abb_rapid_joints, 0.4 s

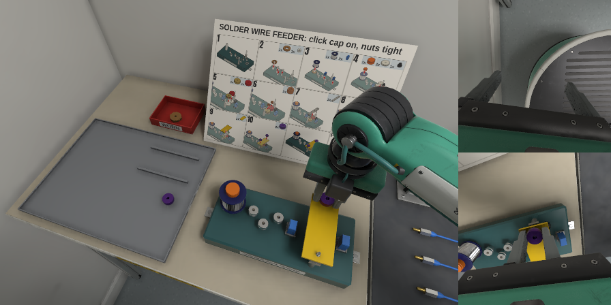R joints 74 59 -77 113 -98 92 -116, 527 -300 971, 0 0 -100, -19 -98 0, 26. L joints -32 8 -10 86 0 -43 1, 185 246 433, 16 -1 -99, -20 -98 -2, 110. Torso joints 666. Camera 262 -185 1434, 58 16 -80, 22 -97 -3
T_ROB_R: MoveAbsJ [73.8,58.9,-77.0,113.0,-98.4,92.2,-115.8], vmax, fine, tool0;
T_ROB_R: g_MoveTo 25.7;
T_ROB_L: MoveAbsJ [-32.2,8.3,-10.0,85.5,0.2,-43.5,1.3], vmax, fine, tool0;
T_ROB_L: g_MoveTo 110.0;
Set_torso [665.8];

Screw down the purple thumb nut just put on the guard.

T_ROB_R: MoveAbsJ [72.5,58.5,-75.4,113.1,-98.8,93.2,-62.2], vmax, fine, tool0;
T_ROB_R: g_MoveTo 0.0;
T_ROB_L: MoveAbsJ [-32.2,8.3,-10.0,85.5,0.2,-43.4,1.2], vmax, fine, tool0;
